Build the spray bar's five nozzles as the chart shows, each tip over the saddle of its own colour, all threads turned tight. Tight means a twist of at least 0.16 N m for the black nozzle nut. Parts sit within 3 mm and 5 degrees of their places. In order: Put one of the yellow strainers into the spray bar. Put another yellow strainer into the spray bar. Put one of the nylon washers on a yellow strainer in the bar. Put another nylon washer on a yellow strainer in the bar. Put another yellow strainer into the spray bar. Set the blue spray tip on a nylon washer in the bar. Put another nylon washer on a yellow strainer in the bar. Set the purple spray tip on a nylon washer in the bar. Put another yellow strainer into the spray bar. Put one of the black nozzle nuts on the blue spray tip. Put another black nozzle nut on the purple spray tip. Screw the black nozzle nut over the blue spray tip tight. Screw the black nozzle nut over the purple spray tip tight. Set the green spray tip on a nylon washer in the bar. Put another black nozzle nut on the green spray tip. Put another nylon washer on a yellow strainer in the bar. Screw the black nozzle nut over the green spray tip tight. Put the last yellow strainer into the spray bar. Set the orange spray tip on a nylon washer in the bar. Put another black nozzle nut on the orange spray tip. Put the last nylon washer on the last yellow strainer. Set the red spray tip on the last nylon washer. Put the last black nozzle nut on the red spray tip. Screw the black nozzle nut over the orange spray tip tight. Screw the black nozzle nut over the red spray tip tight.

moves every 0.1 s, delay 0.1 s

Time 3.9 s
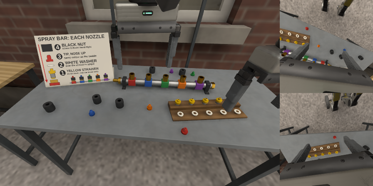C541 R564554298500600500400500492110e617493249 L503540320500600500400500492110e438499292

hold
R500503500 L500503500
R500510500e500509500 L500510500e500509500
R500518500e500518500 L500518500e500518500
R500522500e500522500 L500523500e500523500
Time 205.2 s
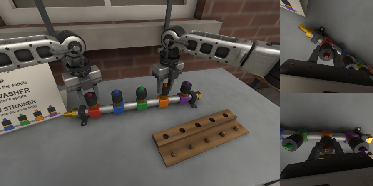C541 R526587352500600500593500538040e582534306 L453586336500600500589500546040e401529287

R500502499500555500500 L500502499500559500500
R500502499500556500500 L500502499500559500500
R500502499500556500500 L500502499500560500500
R500502499500556500500 L500502499500560500500e500500500
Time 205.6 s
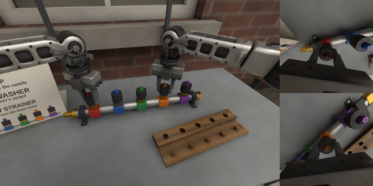C541 R526587352500600500585500448040e582534306 L453587336500600500587500450040e400530286

R500502499500556500500 L500501499500559500500
R500502499500555501500 L500501500500559500500
R500502499500555501500e502498500 L500501500500559500500
R500501499500556500500 L500501500500559500500
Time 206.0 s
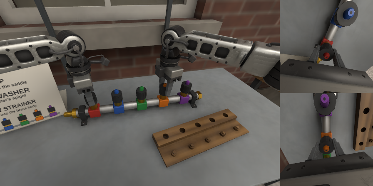C541 R526587352500600500520500402040e582534306 L453587336500600500517500402040e401530287

R500501499500544500500 L500501500500560500500
R500501499500521500500 L500501500500560500500
L500501500500559500500
L500501500500559500500
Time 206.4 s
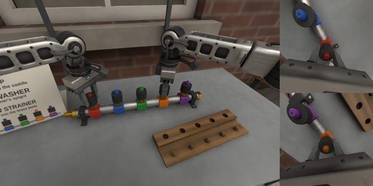C541 R526587351500600500480500402040e582534306 L453587336500600500443500418040e401531287

R500501499500500500500 L500501500500559500500
L500501500500559500500e499498499
L500501500500560500500
L500501500500560500500
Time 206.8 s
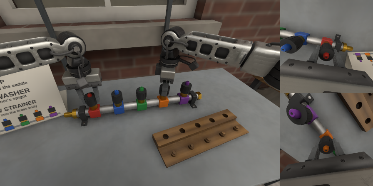C541 R526587351500600500480500402040e582534306 L453587336500600500400500491040e401532287

L500501500500546500500
L500501500500522500500
L500501500500506500500
hold
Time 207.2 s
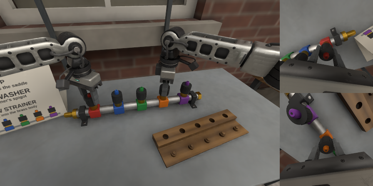C541 R526587351500600500480500402040e582534306 L453587336500600500410500543040e401532287

hold
R500501500500499500512 L500501500500500500512
hold
R500501500
hold
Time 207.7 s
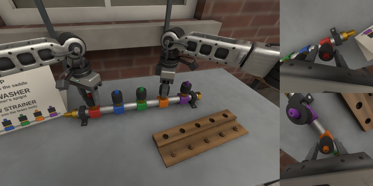C541 R526588351500600500480500402052e582534306 L453588336500600500410500544052e401532287

R500500500500487500500 L500499500500487500500
R500499500500465500500 L500499500500464500500
R500499500500449500500 L500499500500448500500
R500498500500443500500 L500499500500444500500
